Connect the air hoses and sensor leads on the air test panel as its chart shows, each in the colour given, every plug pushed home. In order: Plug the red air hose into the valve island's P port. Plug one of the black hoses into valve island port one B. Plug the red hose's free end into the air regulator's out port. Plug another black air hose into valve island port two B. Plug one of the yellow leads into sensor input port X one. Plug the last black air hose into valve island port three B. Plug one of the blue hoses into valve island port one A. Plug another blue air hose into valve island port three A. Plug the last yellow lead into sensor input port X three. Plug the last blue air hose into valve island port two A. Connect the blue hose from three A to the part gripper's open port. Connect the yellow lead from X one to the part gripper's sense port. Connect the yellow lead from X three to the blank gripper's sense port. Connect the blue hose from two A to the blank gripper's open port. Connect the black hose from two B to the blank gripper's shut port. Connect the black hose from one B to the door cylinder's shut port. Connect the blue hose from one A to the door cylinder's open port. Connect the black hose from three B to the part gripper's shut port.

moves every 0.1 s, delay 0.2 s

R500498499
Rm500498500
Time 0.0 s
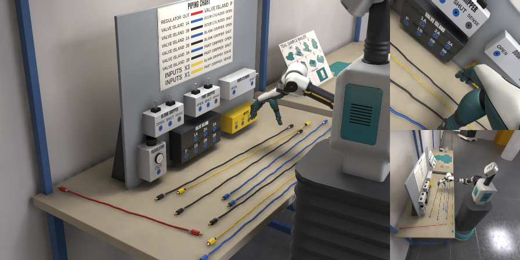C524 R566698731500600500415500553096t515488623i521606624m504606625r487607622l472604602e653676681

Ri498500500m500481499r500489501l500498501
R499499499i496500500m500456485r500458494l502476507
Ri495500500m502445462r502437467l506446496
Rm502460457r503451448l507440468
Ri498500500m502484470l505463455
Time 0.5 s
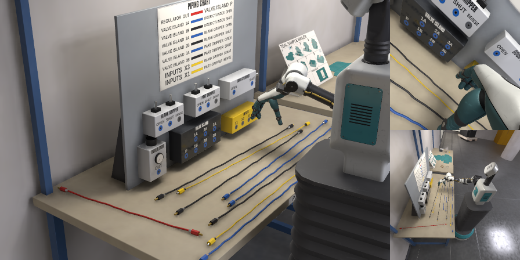C524 R567698731500600500415500553085t515488623i518605624m504571617r487575620l473588608e653676681

Rl501490466
Rm500499494l500500486
Rt500501500i500499500m500500495r500500495l500501494
R500491496t500512501i500489501m500500497
R500479492t500515501i500487501
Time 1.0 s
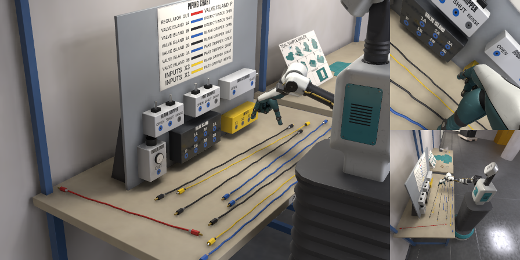C524 R566698731500600500415500553071t515488623i515605624m506543577r490540570l478538563e653676681

R501469489t500513499i500485495
R501466488t500511493i500486487
R501473490t501513484i501487483
R500485494t501510485i501490489
Rt501510489i501490495
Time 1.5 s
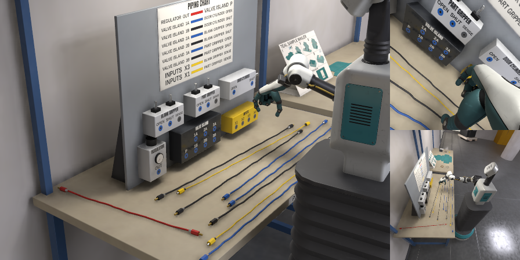C524 R567688727500600500415500553039t516508620i516582616m506544575r490540566l479539560e656671685

Rt501510496
Rt500507499i500495500
Rt500503500i501495500
hold
R499497498
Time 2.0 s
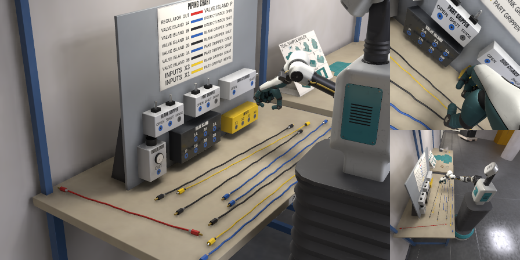C524 R567686727500600500415500553018t517523607i517569608m506544575r490540566l479539560e656669686

R498497498t500503500i500499500
R498497498
Rt501504500
Rt500501499i500497499m500500499l500500499
Rt500505497i501493497m500500497r500500497l500500498
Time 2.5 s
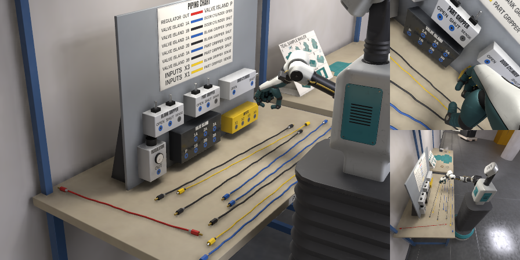C524 R567686726500600500415500553013t517526607i518566608m506544575r490540566l479539560e656670686

Rt500501500i500501500m501500500r500501500l501500500 B500500501
Rm500500501r500500501 B500502508
Rt500498501l500500501 B500507519
B501511533
B501515545
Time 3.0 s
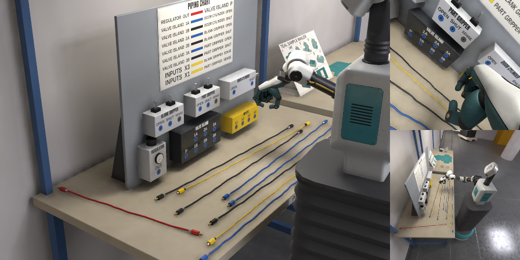C524 R565686726500600500415500552011t517529606i518566607m506544574r490540566l479539559e655670687

B501519557
B500522566
B500524574
B500526578
B501527581
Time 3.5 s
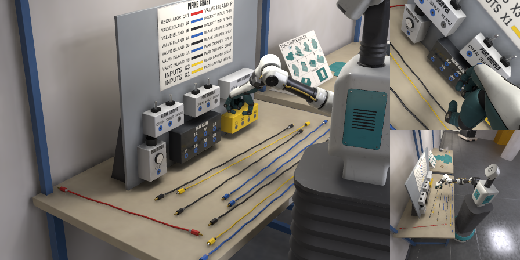C524 R534686706500600500406500535012t517528606i518566608m506544574r490540566l478539560e632670685

B501526579
B500525576
B500524572
B501521564
B501518556
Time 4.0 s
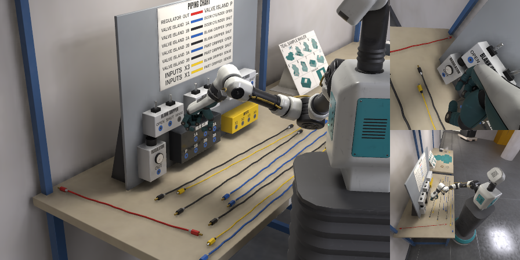C524 R497686668500600500400500508012t517528606i518566608m506544574r490540566l478539560e598670675

B500514543
B500510531
B500506517
hold
hold
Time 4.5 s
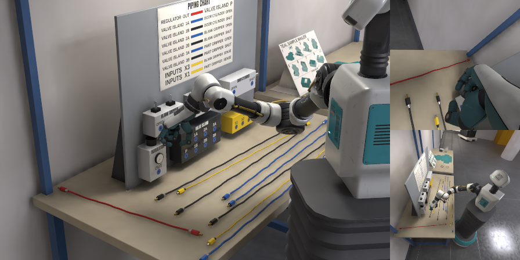C524 R482686642500600500400500491012t517528606i518566608m506544574r490540566l478539560e578670664

hold
hold
hold
hold
R500501498500499499500
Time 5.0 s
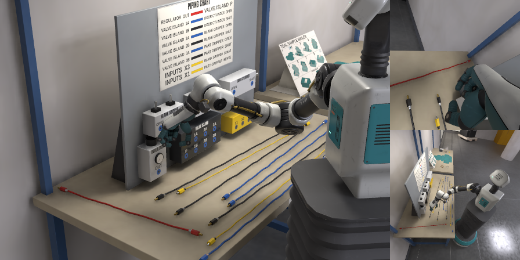C524 R482686642500600500400500491012t517528606i518566608m506544574r490540566l478539560e577670663

R501507496499496497500
R503516492498493494500
R505525485497488492500
R506532478496483490500
R508536470493477489500
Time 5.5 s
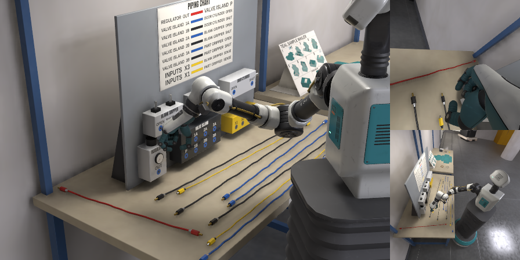C524 R483690640505600498401505485012t517528606i518566608m506544574r490540566l478539560e576671662

R509536462491473489500
R510534455489470491500
R510530450487469493500
R510524449486469496500
R510518450486471499500
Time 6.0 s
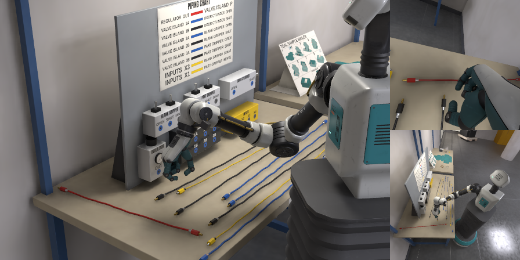C524 R487707623524597491418516446012t517528606i518566608m506544574r490540566l478539560e570682648

R509512456487475501500
R507507465489480501500
R505503477492487501500
R503500488
hold
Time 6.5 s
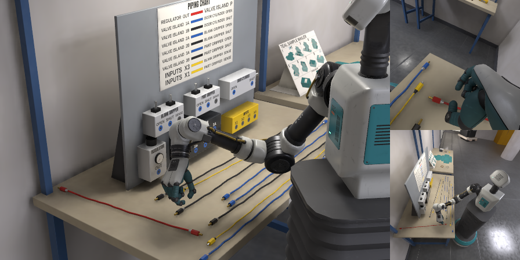C524 R491714603531594483448502415012t517528606i518566608m506544574r490540566l478539560e564688632

R501498499500500500500
hold
hold
R500503499
R500509498
R499517497
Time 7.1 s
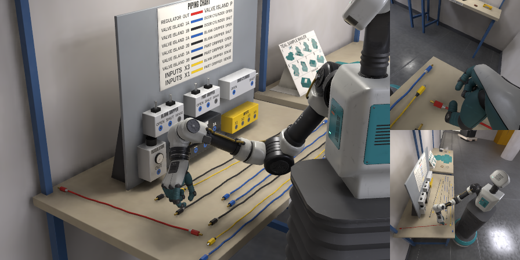C524 R492715601531593482450500413012t517528606i518566608m506544574r490540566l478539560e564688631

R499522497
R499525497500499500500
R499524497
R499519497
R500514498
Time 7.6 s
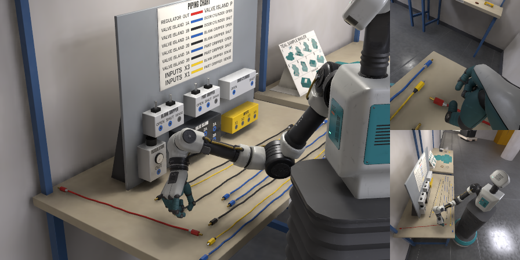C524 R491724600532593482451500413012t517528606i518566608m506544574r490540566l478539560e564689627

R500507499
R501502499
hold
hold
hold
R503503497
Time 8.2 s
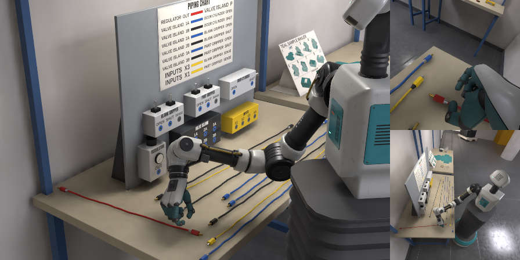C524 R491730600531593482451500413012t517528606i518566608m506544574r490540566l478539560e564690625

R506508495
R510515493500501500500
R511517493
R510516494
R507511495
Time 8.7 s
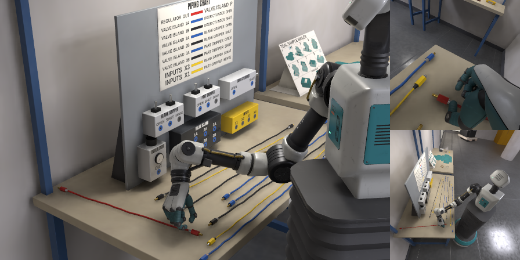C524 R493734598531593482450500413012t517528606i518566608m506544574r490540566l478539560e566691624

R504506497
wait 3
R501499499
R501500499
R501502499501501501500
R500502499
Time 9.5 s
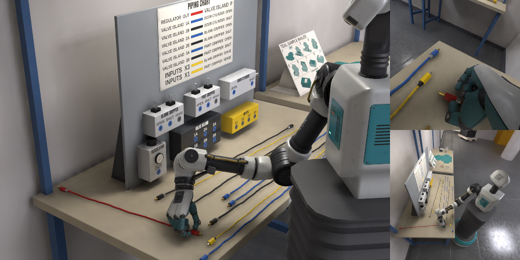C524 R495738597531593482450500413012t517528606i518566608m506544574r490540566l478539560e569693622

R500502499
R500501499
R501501499
R501501499
R501501499
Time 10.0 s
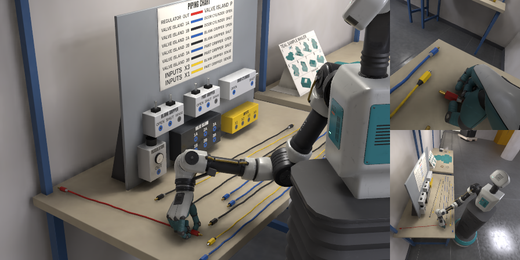C524 R495740597530594482449500414012t517528606i518566608m506544574r490540566l478539560e569693622

R501499499
Rt500500501
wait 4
Rt500501501i500499500
R500500499499499499500t500505500i500495500
hold
R500501499i500495500
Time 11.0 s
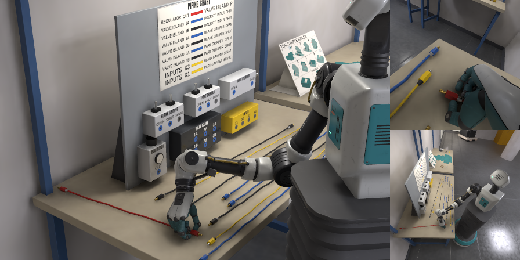C524 R495740597530594483449500414011t517528606i518566608m506544574r490540566l478539560e569693622

Ri501495500
Ri501495500
Rt500502499i501496498r500500499
Rt501512494i502488493m500500497r500500497l501501498
R500499499t502521487i504481486
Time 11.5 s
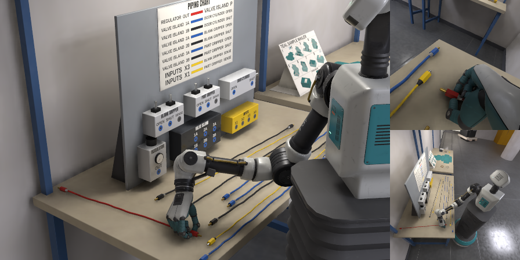C524 R495740597531593482450500413004t518532606i519560608m506544574r490540566l478539560e568693622

R500498499t503523486i505480486m500500497r500500497l501500497
Rt503524485i505479487m500500497r500500497l500500498
Rm500500497r500500497l500500498
Rt502521487i504480488l500500498
Rt501510495i502490495m500500501r499500500l501500500
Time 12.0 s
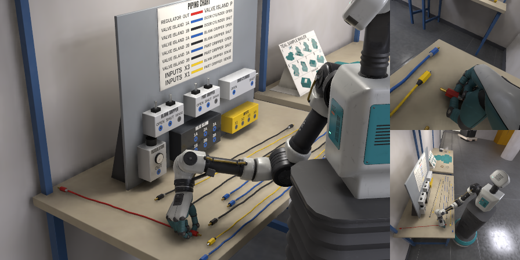C524 R495740597531593482450500413001t518535605i519558606m506544569r490540562l479540556e568693621

Rt500499499i500500499m500500502r500500502l500500501
Rt501497499i500502499
Rt500495499i499504499
Rt500494501i499506500m500500502r500500501l500500501
Rt499495501i499506501r500500502l500500502
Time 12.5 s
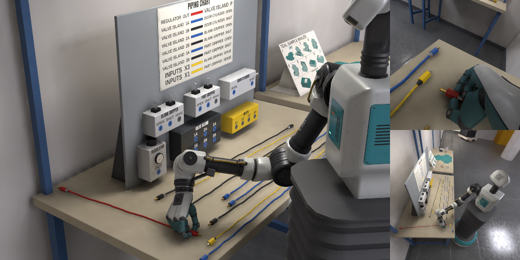C524 R495740597531593482450500413004t518532605i519560606m506544570r490540562l479540556e568693621

Rt499498501m500500502
Ri500501501m500500502r500500502l500500502
R501496500m500500502
R501492500r500501501
R498485502t500501500m500500501l501499501
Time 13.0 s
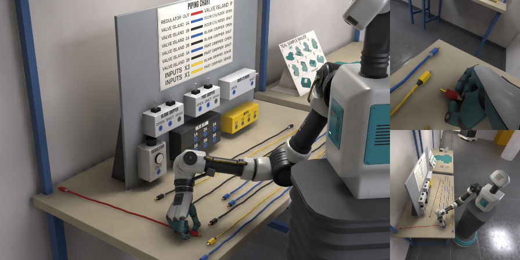C524 R495740597531593482450500413012t517527606i518566607m506543573r490540565l478540559e568693621

R493478504
R489476506
R489480506
R493487504
R497493501
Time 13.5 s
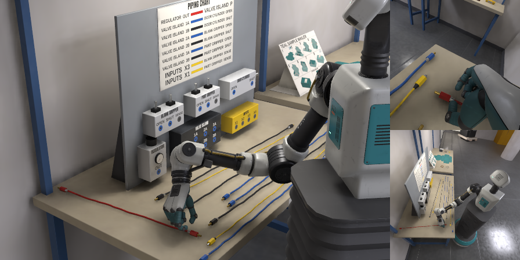C524 R492732599531593482450500413011t517528606i518566608m506543574r491540566l479539560e566692624

R500497499
hold
hold
R504503497500501500500
R507507494
R510513491500502500500
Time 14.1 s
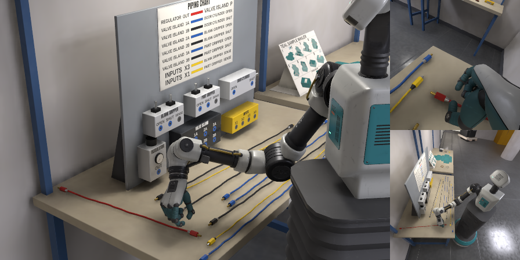C524 R491730600531593482450500413011t517528606i518566608m506543574r491540566l479539560e564690625

R511516490
R511518492
R508516494500501501500
R504512496
R502507498
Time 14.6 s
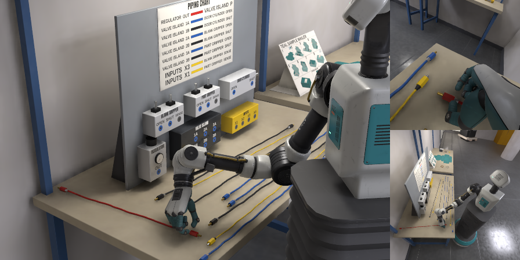C524 R495737596531593481448500414011t517528606i518566608m506543574r491540566l479539560e569693622

R502503499
hold
Rt500499501
Rt500504501i500495500
hold
Ri500495500
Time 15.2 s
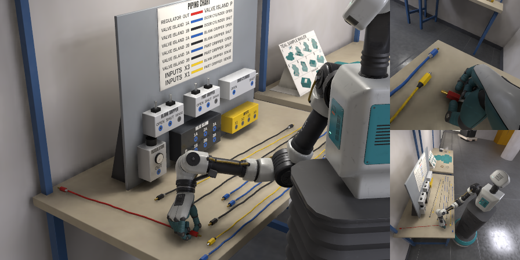C524 R495740596530594481448499415011t517528606i518566608m506543574r491540566l479539560e570694621

Ri501495500
Rt500502500i501495500
Rt500502499i501496498
R501501499500500499500t501512494i502489493m500500497r499500498l500500498
Rt502521488i504481487r499500497l500500497
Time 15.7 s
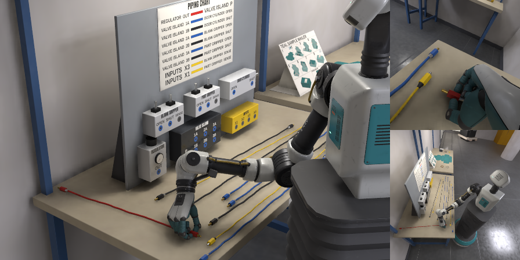C524 R495740596530594481448499415005t518532606i518559608m506543574r491540566l479539560e570694621

Rt502523486i504480485m500500497l501500497
Rt503524486i505479487m500500497r500500497l501501497
Rm500500497r500500497
Rm500500497l500500498
Ri505479485m500500497r500501497l500500498
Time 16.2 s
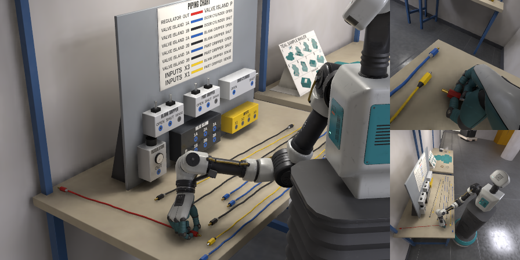C524 R496740596531593481448500415001t518534605i519557606m506543570r490540562l479539556e570694621

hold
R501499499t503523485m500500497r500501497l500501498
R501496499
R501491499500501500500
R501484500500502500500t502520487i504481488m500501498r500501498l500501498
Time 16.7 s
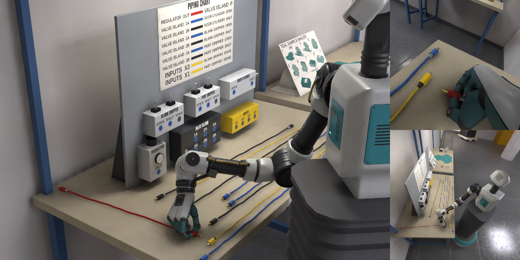C524 R496740596530593481448500415001t518535605i519557607m507543566r490541558l479540553e570694621

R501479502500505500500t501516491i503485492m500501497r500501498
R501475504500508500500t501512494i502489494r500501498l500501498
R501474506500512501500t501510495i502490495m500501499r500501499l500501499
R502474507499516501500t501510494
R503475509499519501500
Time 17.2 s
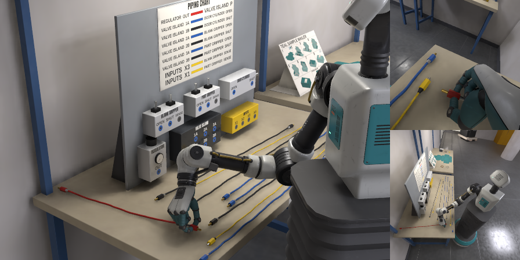C524 R496733596529593479443500418001t518535606i518557607m507544562r490542555l478541551e572694624

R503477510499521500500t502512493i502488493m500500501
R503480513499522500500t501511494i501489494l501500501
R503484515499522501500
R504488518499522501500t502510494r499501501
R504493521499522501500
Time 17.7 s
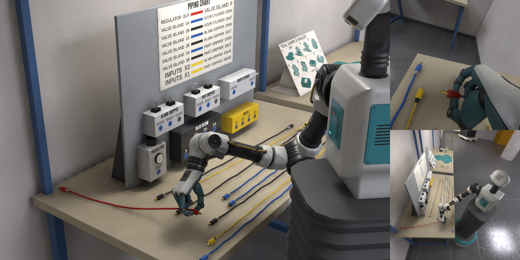C524 R496722601521593470420498439002t517535606i521557607m507545562r490543555l478542550e582692636

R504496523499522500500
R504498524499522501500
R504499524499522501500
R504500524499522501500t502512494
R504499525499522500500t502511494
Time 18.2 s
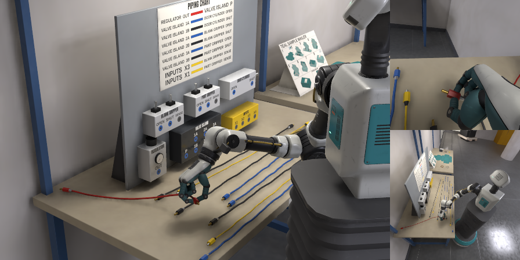C524 R497719611507593463404497472002t518534606i518557607m507545563r489543556l478542551e595686649

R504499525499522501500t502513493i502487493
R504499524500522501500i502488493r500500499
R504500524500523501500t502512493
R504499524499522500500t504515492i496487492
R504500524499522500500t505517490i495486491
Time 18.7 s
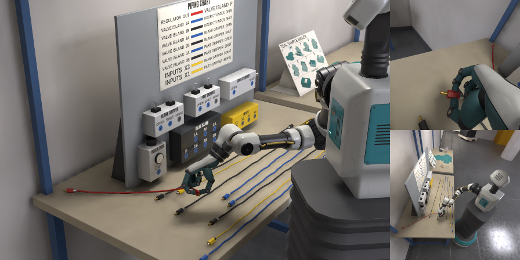C524 R499719623492592462400495508001t517535606i526556607m506545563r490543556l478542551e606679657

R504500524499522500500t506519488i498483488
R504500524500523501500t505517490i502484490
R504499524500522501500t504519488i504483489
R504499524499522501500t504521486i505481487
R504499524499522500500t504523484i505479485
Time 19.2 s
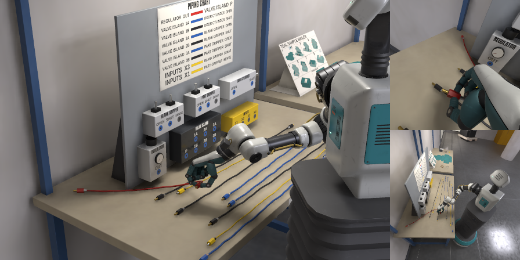C524 R500719636479591466410495543001t519535605i519557607m506545563r490543556l478542551e612675660

R503499524499523500500t503520487i504482488
R503499524500523500500t502516491i503485491m500501498r500501499l500500499
R503499524500522501500t502511494i502489494
R504499523500522501500t502512493i502488493m500500499
R504499524499522501500
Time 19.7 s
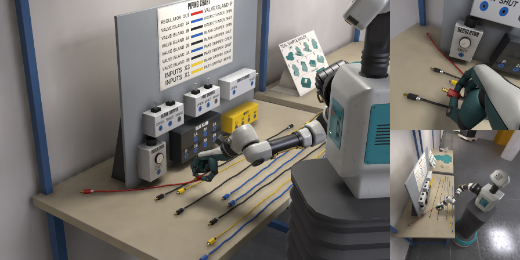C524 R502719648467591474431495573001t519535605i519557607m506545562r490543555l478542551e614674660

R503499523499523500500t501511494i501488494m500499501
R503499524499522500500i498488493
R503500523500522500500m500500501r500499501l500500501
R503500524500522500500i502489494
R503499523500522500500
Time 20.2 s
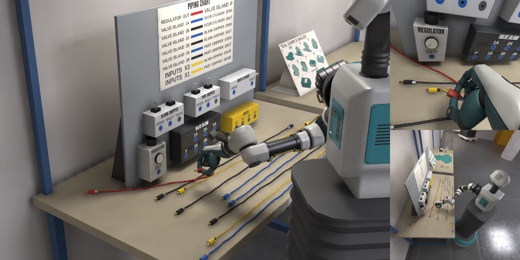C524 R503719660458590487462496592001t519535605i518557608m507545562r490544555l478542550e612676658

R503498524499522501500
R503499523499522501500t502510495i502490494
R503499523499522500500
R503499523500522500500t501510495
R503499523500522500500
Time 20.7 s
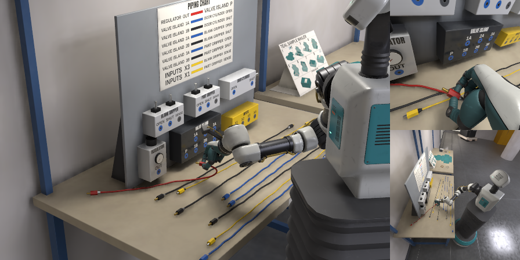C524 R505719673455589501497497600002t519535605i518558608m507545562r490543556l477542551e607679657

R503501523500523500500
R503504522499523500500
R502507521499522500500
R501509519499521500500
R500509514500516500500
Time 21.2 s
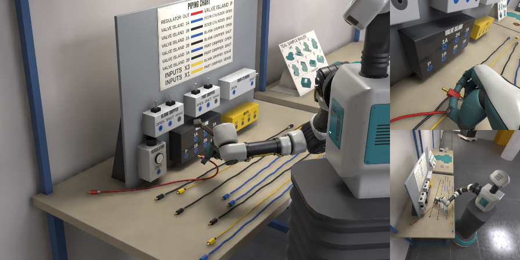C524 R506720685458589516534499594002t520535605i518557607m507545562r490543556l477542551e598682654

R500505506500509500500t501512494i503489493
Rt501510495i502490494
Ri500489494
hold
R500498499
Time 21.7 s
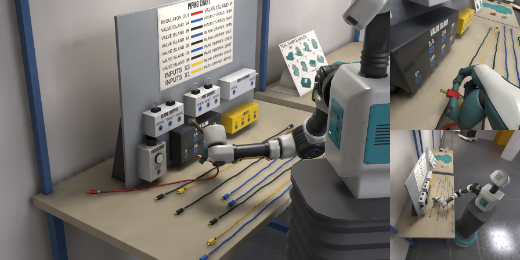C524 R507724691462589524553500585002t519535605i523557607m507545562r490543556l477542551e591685650

R498501502500502500500
R494505508500506500500
R489509513500508500500
R484510516500506501500
R482508516500504500500
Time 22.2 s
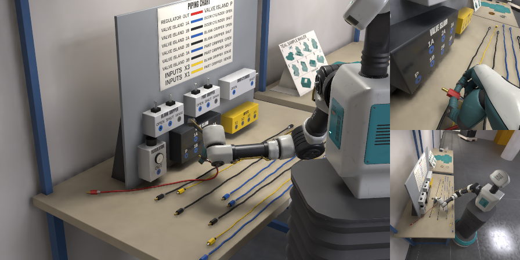C524 R506725692463589525556500583002t520534605i518557607m507545562r490543556l477542551e589685649

R483506513t501513494i503487493
R486503510t501515492i503485491
R490502507
R494500504t500511495i502489494r500501499l501500499
Rt500510495i502490494l501500500
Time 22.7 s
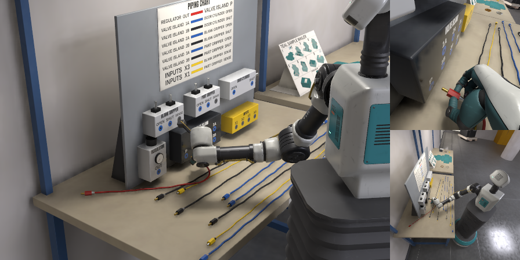C524 R498729700465590527561500579002t520535605i518557607m507545562r490543556l477542551e578686646

hold
hold
hold
R499498501
R498498503
